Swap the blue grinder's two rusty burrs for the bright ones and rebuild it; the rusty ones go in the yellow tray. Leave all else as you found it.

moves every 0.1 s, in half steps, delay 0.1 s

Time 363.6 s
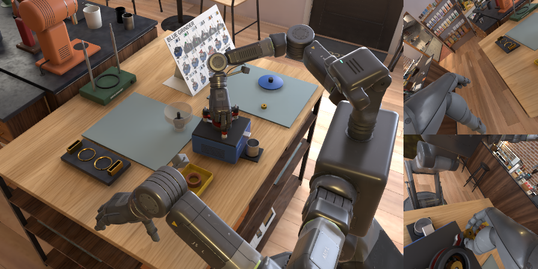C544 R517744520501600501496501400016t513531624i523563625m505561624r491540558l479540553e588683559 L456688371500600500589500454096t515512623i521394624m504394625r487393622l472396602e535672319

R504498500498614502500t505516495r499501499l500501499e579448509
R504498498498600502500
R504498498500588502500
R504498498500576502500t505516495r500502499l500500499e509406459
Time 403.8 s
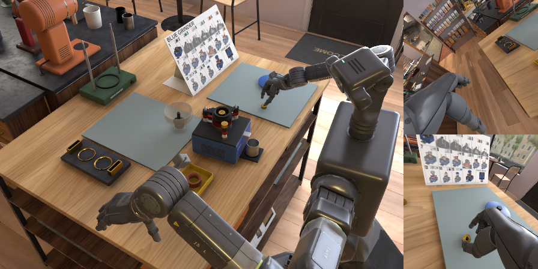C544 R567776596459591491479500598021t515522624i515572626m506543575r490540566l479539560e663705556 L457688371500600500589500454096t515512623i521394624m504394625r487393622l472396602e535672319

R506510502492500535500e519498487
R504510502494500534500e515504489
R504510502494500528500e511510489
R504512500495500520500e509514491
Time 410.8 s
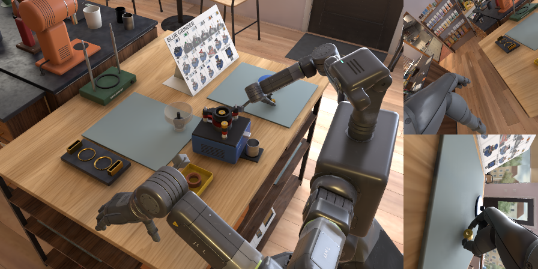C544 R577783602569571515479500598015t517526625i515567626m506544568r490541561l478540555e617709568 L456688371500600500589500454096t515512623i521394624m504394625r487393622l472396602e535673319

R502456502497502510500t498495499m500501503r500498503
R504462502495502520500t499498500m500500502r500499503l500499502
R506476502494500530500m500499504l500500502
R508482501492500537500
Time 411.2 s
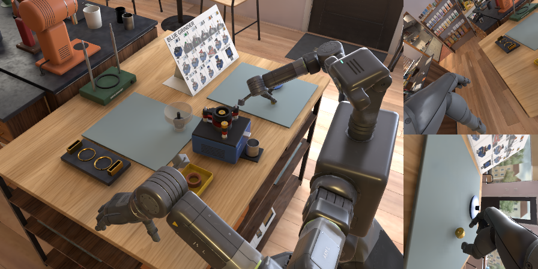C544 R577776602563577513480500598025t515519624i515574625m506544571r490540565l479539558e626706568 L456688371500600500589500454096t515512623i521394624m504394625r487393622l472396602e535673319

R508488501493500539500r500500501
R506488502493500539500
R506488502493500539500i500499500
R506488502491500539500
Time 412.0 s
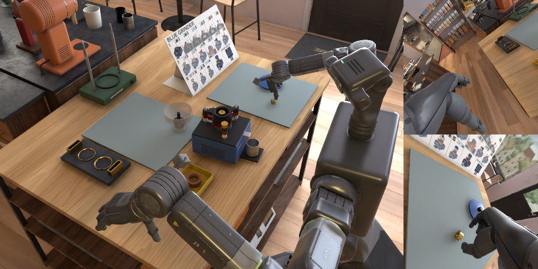C544 R578773602515599504480500598024t515519625i515574625m506543574r490540566l479539560e652703562 L457688371500600500589500454096t515512623i521394624m504394625r487393622l472396602e535673319

R502496502495500520500
R502496502497500514500
R500498500499500508500
R500498500498500506500
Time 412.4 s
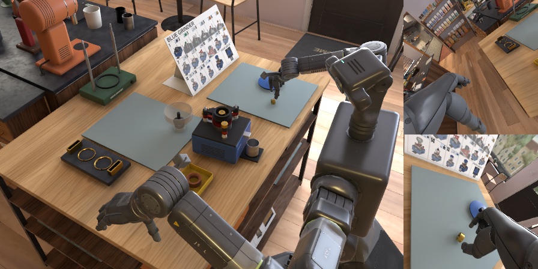C544 R578772602502600501480500598024t515519625i515574625m506543574r490540566l479539560e657703560 L457688371500600500589500454096t515512623i521394624m504394625r487393622l472396602e535673319

hold
hold
hold
R505504512
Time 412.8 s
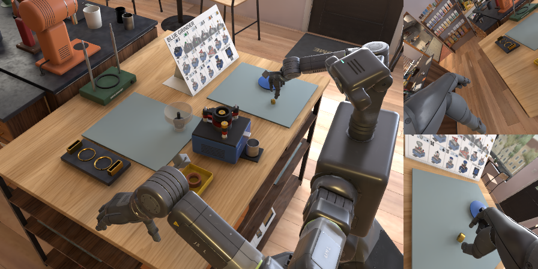C544 R578772602500600500480500598024t515519625i515574625m506543574r490540566l479539560e658703559 L457688371500600500589500454096t515512623i521394624m504394625r487393622l472396602e535673319

R509510521
R514514531
R514516533
R514512529
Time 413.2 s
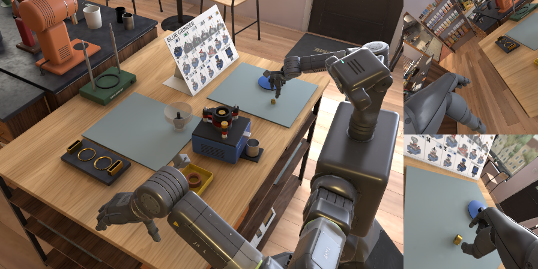C544 R581774607500600500480500598024t515519625i515574625m506543574r490540566l479539560e658703559 L457688371500600500589500454096t515512623i521394624m504394625r487393622l472396602e535673319

R509508521
hold
hold
R500500500
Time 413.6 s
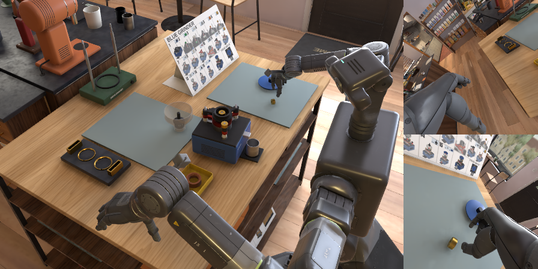C544 R582775610500600500480500598024t515519625i515574625m506543574r490540566l479539560e658703559 L457688371500600500589500454096t515512623i521394624m504394625r487393622l472396602e535673319

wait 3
R498514500
R498528500
R498532500
R498526500
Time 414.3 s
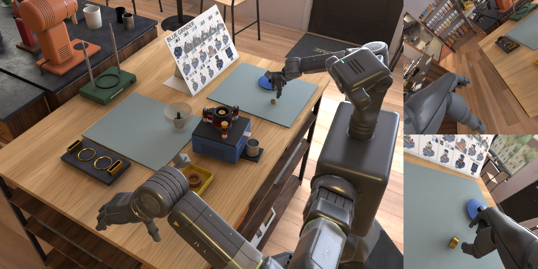C544 R582779610500600500480500598024t515519625i515574625m506543574r490540566l479539560e657703560 L457688371500600500589500454096t515512623i521394624m504394625r487393622l472396602e535673319

R496516500
R494506498
R492498499
R490498499
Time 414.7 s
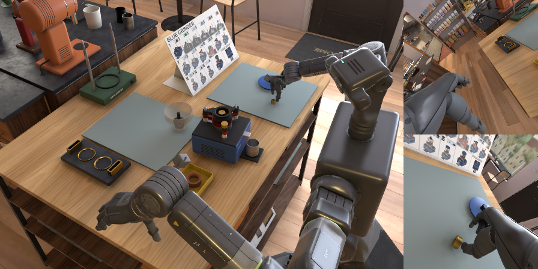C544 R581782610500600500480500598024t515519625i515574625m506543574r490540566l479539560e655703561 L457688371500600500589500454096t515512623i521394624m504394625r487393622l472396602e535673319

R486498499
R486498499
R486498497t500501500
R486500499
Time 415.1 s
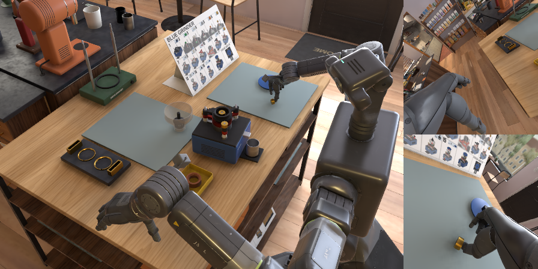C544 R579782609500600500480500598024t515519625i515574625m506543574r490540566l479539560e654704561 L457688371500600500589500454096t515512623i521394624m504394625r487393622l472396602e535673319

R486500499
R488500499
R490498499
R494492498
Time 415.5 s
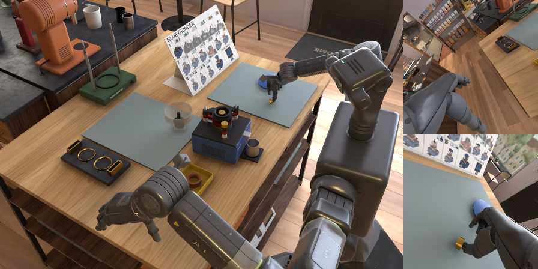C544 R577782609500600500480500598023t514520625i515574625m506543574r490540566l479539560e652704562 L457688371500600500589500454096t515512623i521394624m504394625r487393622l472396602e535673319

R496478500
R498462496
R488450471
R482448447
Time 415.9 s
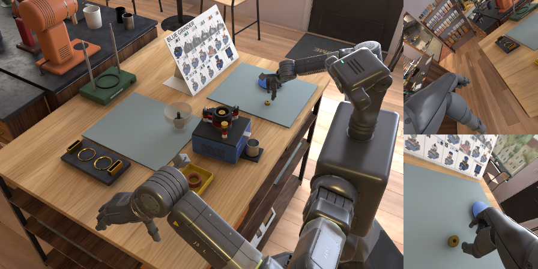C544 R576777608500600500480500598023t515520625i515574625m506543574r490540566l479539560e654703561 L457688371500600500589500454096t515512623i521394624m504394625r487393622l472396602e535673319

R483464455
R493484480
hold
hold
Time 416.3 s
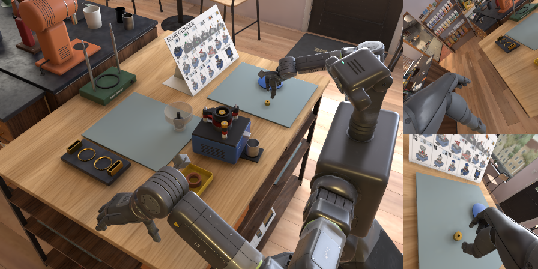C544 R574771601500600500480500598023t515520625i515574625m506543574r490540566l479539560e654703561 L457688371500600500589500454096t515512623i521394624m504394625r487393622l472396602e535673319

hold
hold
hold
Rt500496501i500505501m499500505
Rt500487501i502515501m499503520
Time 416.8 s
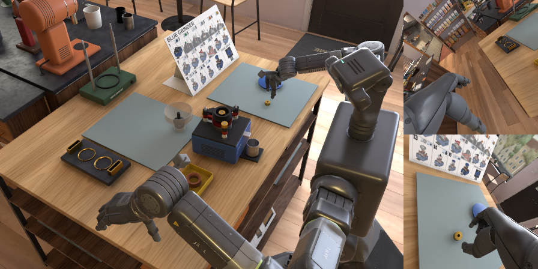C544 R574771601500600500480500598023t515520625i515574626m506543574r490540566l479539560e654703561 L457688371500600500589500454096t515512623i521394624m504394625r487393622l472396602e535673319

Rt500476500i505525500m498524542
Rt500474498i505524498m498555544
Rt500481497i506516497m501553527
Rm502538507
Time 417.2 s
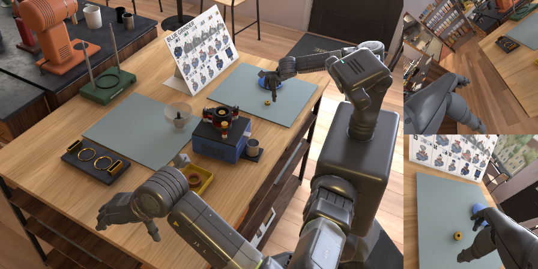C544 R574771601500600500480500598091t515491624i521603625m504590626r490540566l479539560e654703561 L457688371500600500589500454096t515512623i521394624m504394625r487393622l472396602e535673319

Rm502516500
Ri501501500
R498502500t500502501i501493502m500497500
R496512500500504500500t500508501i500486501m500490499
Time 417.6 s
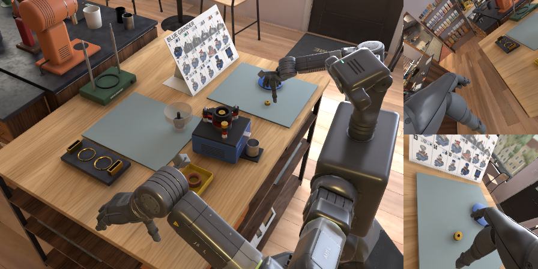C544 R574771601500600500480500598096t515488623i523606624m506606626r490540566l479539560e654703561 L457688371500600500589500454096t515512623i521394624m504394625r487393622l472396602e535673319

R492522501500508500500t500512502i500486501m500489500
R492526501500508500500t500513501i500489500m500488500
R492522501500508500500i500489500m500488500
Ri500489500m500488500
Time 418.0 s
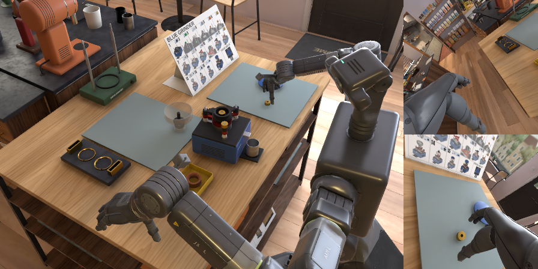C544 R573775601500600500484500599072t515502627i524588626m506591625r490540566l479539560e652704562 L457688371500600500589500454096t515512623i521394624m504394625r487393622l472396602e535673319

R498504500t500503498i500489500m500488500
Rt500508499i500489500m500488500
Rt500510500i500495500m500493500
Rt500512500i500496500m500495500
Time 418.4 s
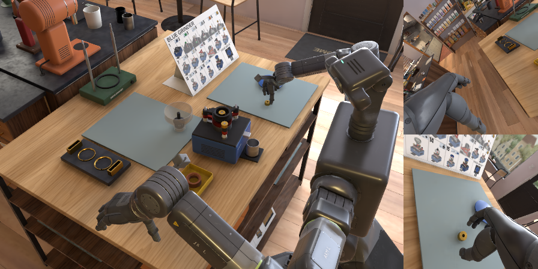C544 R572776601500600500485500599050t515509624i523574626m506576625r490540566l479539560e650704563 L457688371500600500589500454096t515512623i521394624m504394625r487393622l472396602e535673319

Rt500511500m500497500
Rt500502500i500496500
Rt500499500i500499500
R498510500t500503500
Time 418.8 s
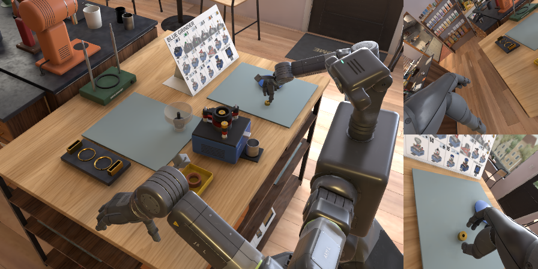C544 R572776601500600500485500599038t515518624i523570626m506572625r490540566l479539560e650704563 L457688371500600500589500454096t515512623i521394624m504394625r487393622l472396602e535673319

R498530502t501505499i500499499m500498499
R498540502t500503500i500501500m500499500e484500507
R498538502t500501500e484500505
R498522500m500501500e492500503
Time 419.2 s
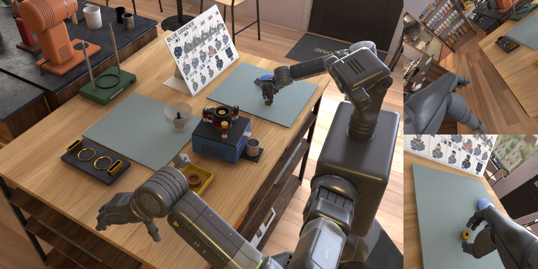C544 R572783602500600500485500599034t515521624i524571626m506571625r490540566l479539560e648704564 L457688371500600500589500454096t515512623i521394624m504394625r487393622l472396602e535672319

R500512498t500501500e496500502
hold
hold
hold
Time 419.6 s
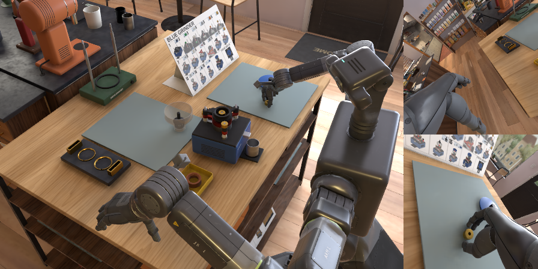C544 R572784601500600500485500599034t515522624i524571626m506571625r490540566l479539560e647704564 L457688371500600500589500454096t515512623i521394624m504394625r487393622l472396602e535672319

R500500502500498500500t500503500i500496500m500497500
Rt500508500i500490500m500492500
Rt500511500i500488499m500489500
Rt500510500i500493499m500490500
Rt500499500i500499500m500495500
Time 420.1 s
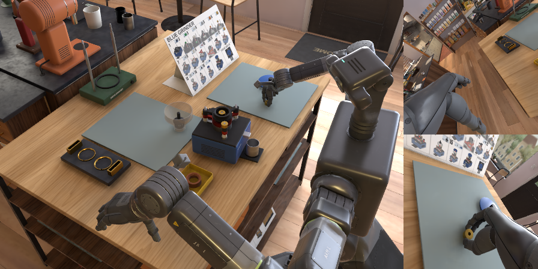C544 R572784601500600500484500599018t515529625i524562626m506563626r490540566l479539560e648704564 L457688371500600500589500454096t515512623i521394624m504394625r487393622l472396602e535672319

R498500500t500505498i499496499m500499499
Rt501511496i499493498m500497497r500500497l500500497
Rt501513496l501500497
R500492500i499493498m500495498r500500497
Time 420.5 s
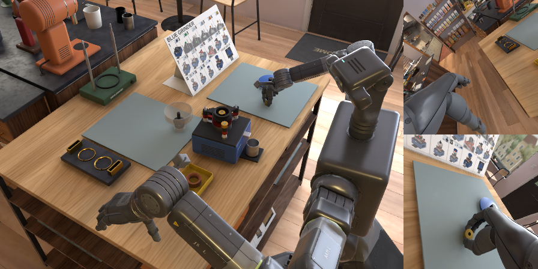C544 R572784601500600500485500599017t515530624i524562625m506562625r490540564l479539558e647704564 L457688371500600500589500454096t515512623i521394624m504394625r487393622l472396602e535672319

R500482500500498500500r500500497l501501498
R498472498500482500500m500494498l500500498
R496464496500460500500t501512497i498492498r500500497l500500498
R489460487500438500500r500500497l500500498
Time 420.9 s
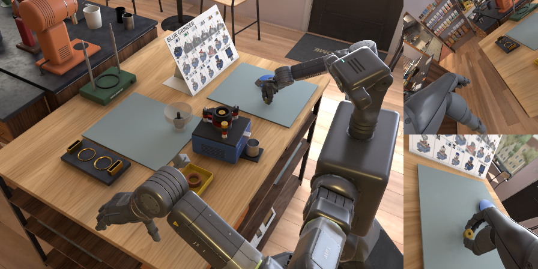C544 R572780601500600500473500596016t515530624i524562626m506562625r491540560l479539555e651703562 L457688371500600500589500454096t515512623i521394624m504394625r487393622l472396602e535672319

R480456475500424500500t502513497l500501498
R472458464500414500500t502514496i499492497m500494498r499501498l500501498
R465458458500408500500t502516495i499491497m500493497l500501498
R463462456500410500500t502517495r500501499
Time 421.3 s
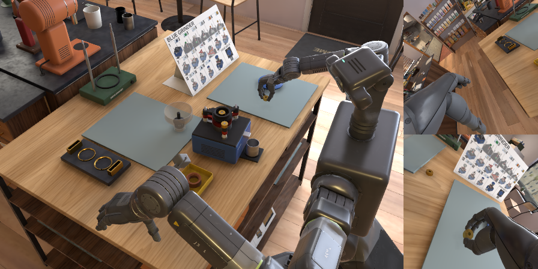C544 R567772595501600500426501567016t515530624i524561626m506562625r490541558l479541552e658702559 L457688371500600500589500454096t515512623i521394624m504394625r487393622l472396602e535672319

R463462456500412502500r500501499l500501499
R463462456498410500500i498491497
R463462456498408500500
R463460454498406500500r500501499
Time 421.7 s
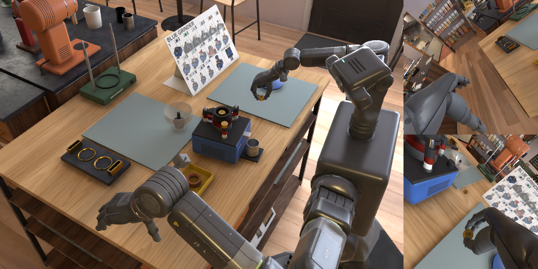C544 R560764586501600500401501512016t515531624i524561626m506562625r490541557l478542551e656702561 L457688371500600500589500454096t515512623i521394624m504394625r487393622l472396602e535672319

R463460452500408502500
R461460453500408500500
R461462453498406500500e422492527
R463462452498406498500
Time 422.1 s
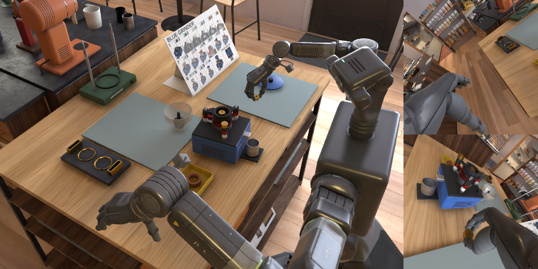C544 R553757577500600500413500451016t515531624i524561626m506562625r490542556l478542551e644702565 L457688371500600500589500454096t515512623i521394624m504394625r487393622l472396602e535672319

R463460454500406500500
R463462454500408500500
R463462454500408500500
R465462454500408498500e392482501
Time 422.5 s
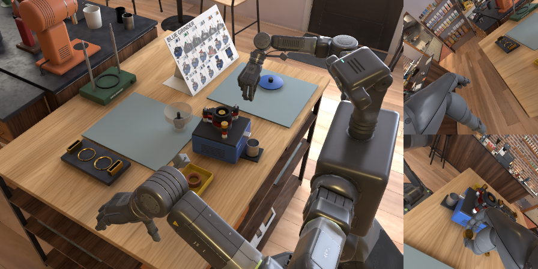C544 R545749568499600500459500409016t515531624i524561626m506562625r490542556l478542551e625700568 L456688371500600500589500454096t515512623i521394624m504394625r487393622l472396602e535672319

R465460452500408498500
R465460452500408498500
R465462454500408498500
R465462454500408500500e396476473
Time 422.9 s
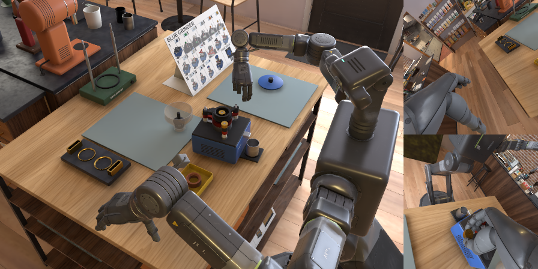C544 R538742558500600500521500402016t515531624i524561626m506562625r490542556l478542551e603697566 L456688371500600500589500454096t515512623i521394624m504394625r487393622l472396602e535672319

R465462454500410500500e404466468
R467464458502418500500t503516495r499501500e415442464
R474468464502426500500e427424457
R480468473500444500500e449422459
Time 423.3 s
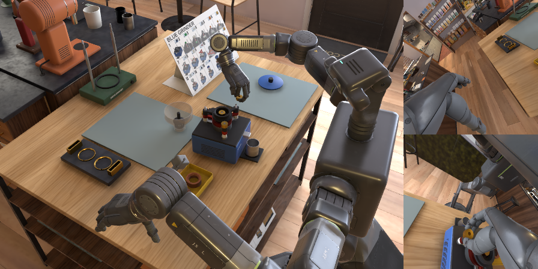C544 R532736551500600500566500425016t515531624i524561626m506562625r490543556l478542551e589691561 L456688371500600500589500454096t515512623i521394624m504394625r487393622l472396602e535673319

R489486481500460498500e464448466
R493488490500478500500e481468479
hold
R502498502500498500500
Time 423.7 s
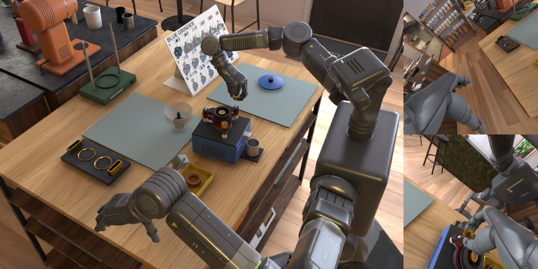C544 R529733547500600500583500444016t516531624i524561626m506562625r489543556l478542551e582679554 L456688371500600500589500454096t515512623i521394624m504394625r487393622l472396602e535672319

hold
hold
hold
hold
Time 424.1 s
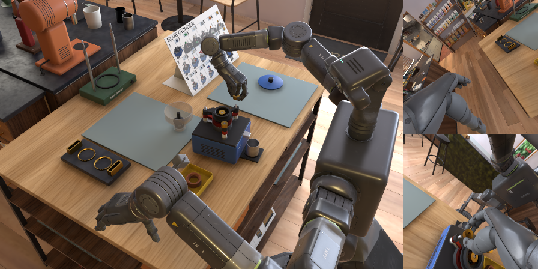C544 R529733547501600500583500444016t516531624i524561626m506562625r489543556l478542551e581679554 L456688371500600500589500454096t515512623i521394624m504394625r487393622l472396602e535672319

R504500502
hold
hold
R504498500
hold
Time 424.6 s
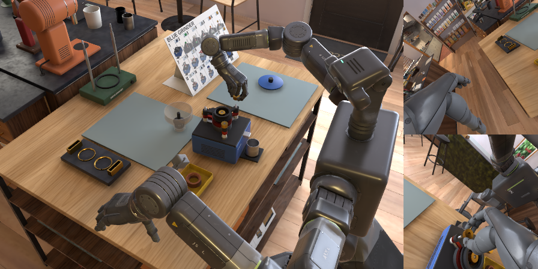C544 R530733547501600500583500444016t516531624i524561626m506562625r489543556l478542551e582679554 L456688371500600500589500454096t515512623i521394624m504394625r487393622l472396602e535672319

hold
R504512504
R504528506
R504536506
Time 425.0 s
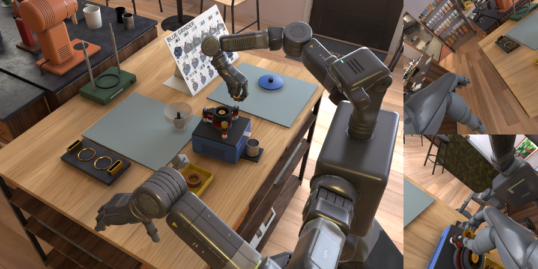C544 R530734547500600500583500444016t516531624i524561626m506562625r489543556l478542551e582679554 L456688371500600500589500454096t515512623i521394624m504394625r487393622l472396602e535672319

R504536504
R502530502
R502524500
R502514500500500502500
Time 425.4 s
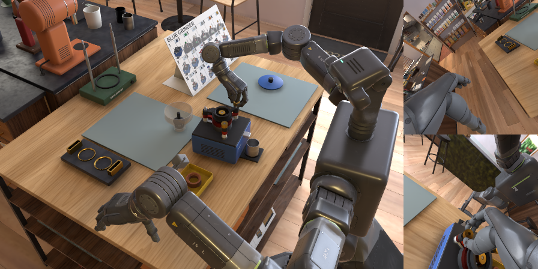C544 R530741547501600500583500444016t516530624i524561626m506562624r489543556l478542551e582683555 L456688371500600500589500454096t515512623i521394624m504394625r487393622l472396602e535672319

hold
hold
R504498502
hold
R504498502500524500500e512498505
